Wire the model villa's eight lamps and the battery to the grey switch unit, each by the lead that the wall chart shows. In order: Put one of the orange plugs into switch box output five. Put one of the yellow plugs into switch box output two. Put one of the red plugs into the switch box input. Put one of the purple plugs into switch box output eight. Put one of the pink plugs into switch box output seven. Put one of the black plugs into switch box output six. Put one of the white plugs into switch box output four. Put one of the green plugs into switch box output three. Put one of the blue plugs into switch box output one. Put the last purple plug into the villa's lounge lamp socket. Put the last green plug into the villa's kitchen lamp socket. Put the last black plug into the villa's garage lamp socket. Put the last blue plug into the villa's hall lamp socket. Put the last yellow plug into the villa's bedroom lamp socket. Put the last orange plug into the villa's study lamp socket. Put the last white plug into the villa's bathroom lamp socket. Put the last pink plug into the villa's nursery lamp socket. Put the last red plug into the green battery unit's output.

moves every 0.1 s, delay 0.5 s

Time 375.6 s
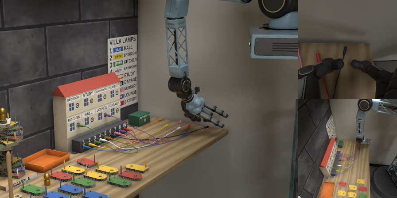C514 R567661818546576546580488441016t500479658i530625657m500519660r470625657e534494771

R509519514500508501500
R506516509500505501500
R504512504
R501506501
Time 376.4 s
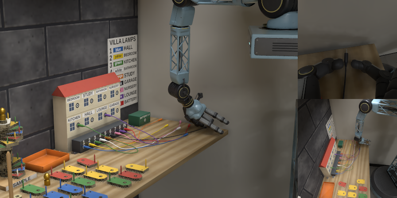C514 R572672826552576538569489428016t500479658i530625657m500519660r470625657e543505780

hold
Rt500504501m500494500
R501501500t500504500m500494499
Rm500494499
Rt500501500
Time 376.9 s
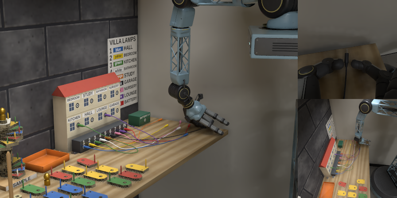C514 R572672826552576538569489428014t500480657i530625657m500518660r470625657e543505780

Rt500504497i500497503m500490494r500498502
Rt500511493i500494505m500481487r500494505
Rt500516489i500493506m500474480r500492507
Ri500492506r500492507
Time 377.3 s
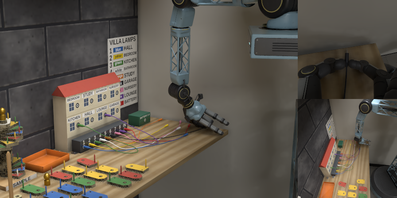C514 R572672826552576538569489428004t500484658i530625657m500511661r470625657e543505780

Rt500517489i500492506m500472480
Ri500492506r500491507
Ri500492505r500490508
Ri500492505
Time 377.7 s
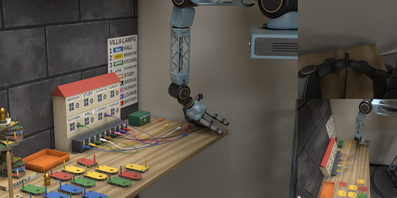C514 R572672826552576538569489428003t500484658i530621660m500511661r470623659e543505780

Ri500492505
Ri500514490r500509492
Ri500515489r500510491
Ri500515489
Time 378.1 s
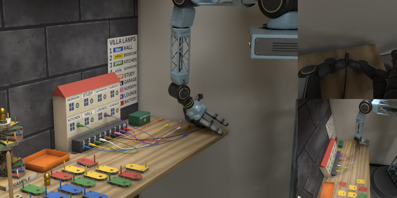C514 R572672826552576538569488429003t500484658i530612667m500511661r470620661e543505780

Ri500510492r500506494
Rr500500499
Rr500498502
Rr500497503
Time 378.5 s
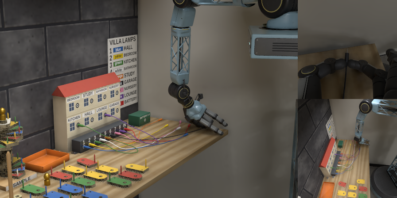C514 R572672826553576537569488428003t500484658i530612667m500511661r470621660e543505780

hold
hold
hold
R497495498
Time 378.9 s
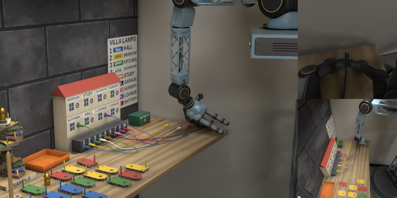C514 R572672826552576538569489428003t500484658i530626656m500511661r470627654e543505780

R492487495500498500500
R480478492500492500500
R467473488500484499500
R455475487500477499500
R449480487500472499500
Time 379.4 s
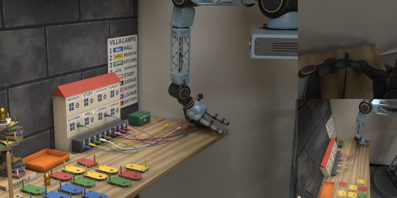C514 R572672826552576538569489428003t500484658i530626656m500511661r470625656e543505780

R447485487500470500500
R447486488500470500500
R447487488500470500500
R446488489500469500500
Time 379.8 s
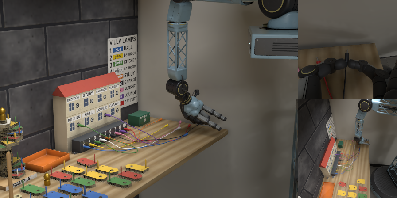C514 R563663823546576546579488440003t500484658i530626656m500510661r470625656e534495771

R447489489500469500500
R447490490501469500500
R446490490501469500500
R446490490500469500500
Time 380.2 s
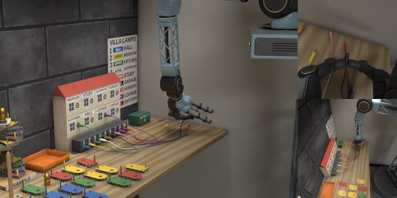C514 R541657818525576560596488476003t500484658i530626656m500510661r470625656e523489758

R446489491500469501500
R447488492500469501500
R447488491500469501500
R446488492500469501500
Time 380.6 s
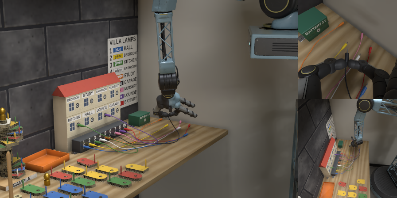C514 R519652814498576565597486518003t500484658i530626656m500510661r470625656e521485753

R448491495500472501500
R451494499500476501500
R463500504500484501500
R477504506499492501500
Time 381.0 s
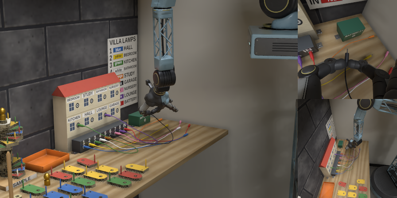C514 R497648809472576559581486557003t500484658i530626656m500510661r470625656e523480755

R490505505
hold
R500500501
hold
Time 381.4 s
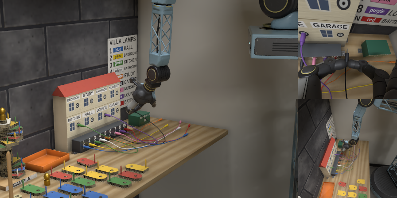C514 R476645806453576545555485582003t500484658i530626656m500510661r470625656e526480759

hold
R496499502
R492498504
R491499504
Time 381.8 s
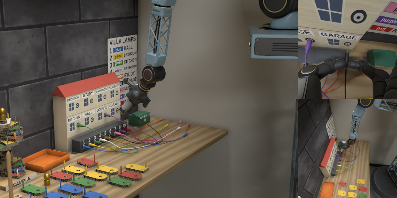C514 R472647808451576543552486584003t500484658i530626656m500510661r470625656e528482761

R493500504
R495500503e496502496
R496499504
hold
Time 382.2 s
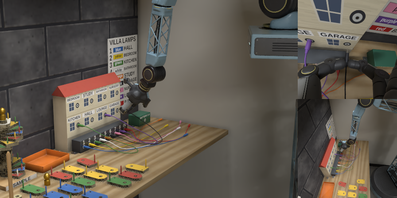C514 R471646808451576543552486584003t500484658i530626656m500510661r470625656e527482761

R499499502
hold
hold
R497499503
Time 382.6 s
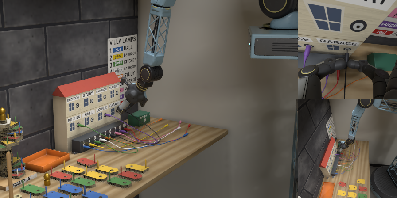C514 R468646810451576542552487584003t500484658i530626656m500510661r470625656e526482760

R495498505
R493498506
R493499506
R492499506
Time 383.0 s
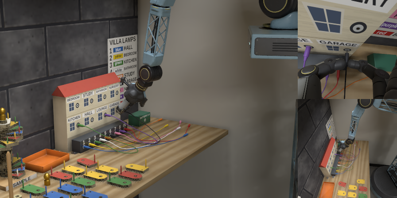C514 R468646810451576542552486584003t500484658i530626656m500510661r470625656e526482760

R491499507
hold
hold
R495498504
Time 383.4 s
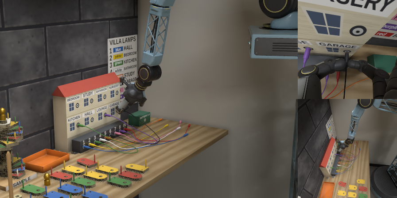C514 R467646811451576542552487584003t500484658i530626656m500510661r470625656e526483760

hold
hold
R498498502t500509495m500485491
R501498500t500499500m500499500
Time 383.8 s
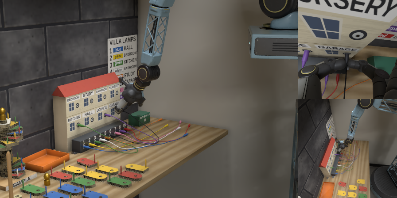C514 R466646812451576542552487584003t500484658i530626656m500510661r470625656e526483760

R502498500m500501500
R502497499
R505493497t500499500m500502500
R510488494500501500500t500498500m500502500
R522482489500505500500t500495500i500499501m500506500
R533478483500511500500t500495500m500507500
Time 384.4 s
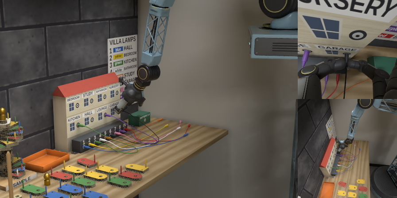C514 R466646812451576543552486584003t500484659i530626656m500510661r470625656e526483760

R542482480500520500500t500497499m500506499
R545489480500527500500
R547496481500531500500e475491460
R547498483500532499500e475495459
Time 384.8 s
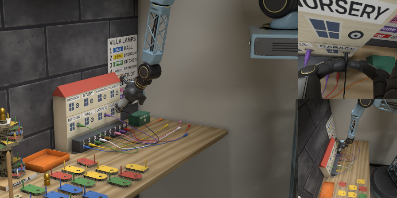C514 R468643810451576543553486584006t500483658i530626656m500512661r470625656e527477759

R546500482500532499500e477498462
R546501482500532499500e481501467
R546503482500532499500e483504471
R546508483500532499500
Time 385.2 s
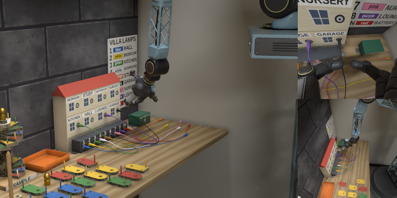C514 R486636803465576555575488565016t500479657i530625657m500518660r470625656e522469748

R544515484500532499500
R543524484500531499500
R542532485500529499500
R540537486500528499500
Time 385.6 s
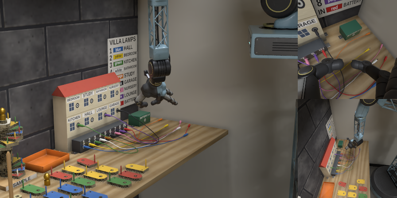C514 R505636797490576564595488528016t500479657i530625657m500519660r470625656e515469737

R537539487500526499500
R532537490500522500500
R523529492500516500500
R515518495500510500500
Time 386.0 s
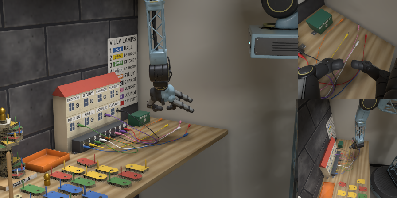C514 R523642791517576562598489486016t500479657i530625657m500519660r470625656e512476734

R507508497499505500500
hold
hold
hold
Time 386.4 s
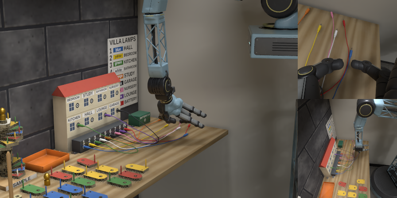C514 R538659786538576553588489453016t500479657i530625657m500519660r470625656e512490741

R501504504500501500500
R504509509500502500500
R507517516500504500500
R508522519500506500500
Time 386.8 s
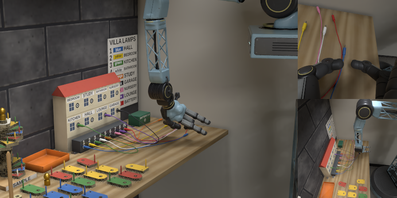C514 R540661785540576551585489449016t500479657i530625657m500519660r470625656e513492743

R506521516
R505517508
R506509500
R509503494
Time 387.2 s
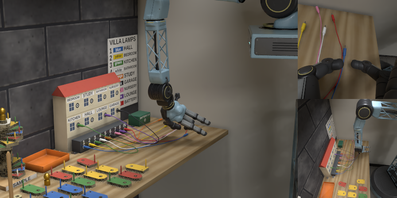C514 R541663787541576550584488447016t500479657i530625657m500519660r470625656e514496746

R510499493
R509500493
R504502497
R501504500
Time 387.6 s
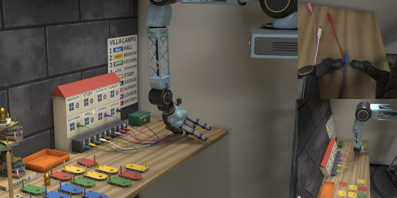C514 R544671792544576548582488443016t500479657i530625657m500519660r470625656e516503750

R499503501
Rt500500501
R500501500
hold
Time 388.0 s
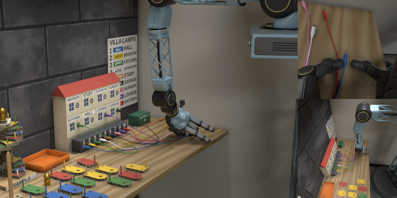C514 R547671790544576548582489444016t500479657i530625657m500519660r470625656e515503749

hold
R499501500t500503501m500497500
R497501499t500504501m500495500
hold
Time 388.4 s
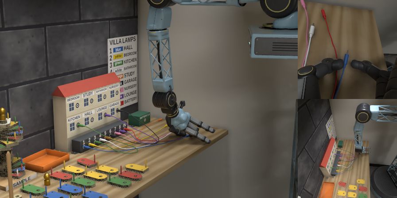C514 R547672790544576548582489444016t500480657i530625657m500519660r470625656e515504749

Rt500504500m500495500
Rt500503500m500495500
Rt500503500m500495500
Rt500504500m500495500
Rt500503498i500499501m500494497r500498502
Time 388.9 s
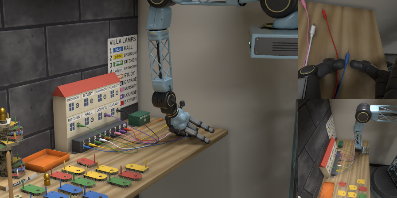C514 R546672790544576548582489443009t500483658i530625657m500515660r470625656e515504749

Rt500510494i500496504m500484490r500494505
Rt500516490i500492507m500474482r500493506
Rt500517489i500491508m500472480r500493506
Ri500492507r500492506
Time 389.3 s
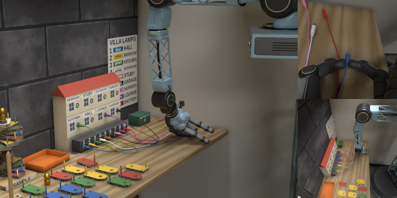C514 R546672790544576548582489443004t500485658i530625657m500512661r470625656e515504749

Rt500518488i500491507
Ri500493505m500472479r500492506
Ri500495504r500492506
hold
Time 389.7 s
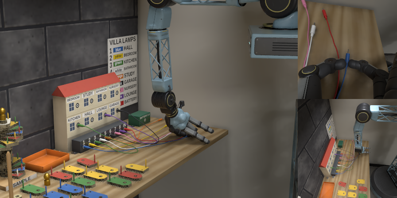C514 R546672790544576548582488444003t500485658i530619662m500511661r470622659e515504749

hold
Ri500507495r500510491
Ri500509494r500514487
Ri500508494
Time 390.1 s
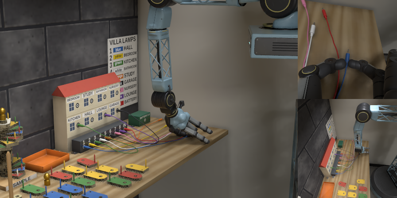C514 R546672790544576547582488444003t500485658i530609670m500511661r470619661e515503749

Ri500506495m500471479r500506494
Ri500506495r500497503
Rr500495505
Ri500506495r500495505
hold
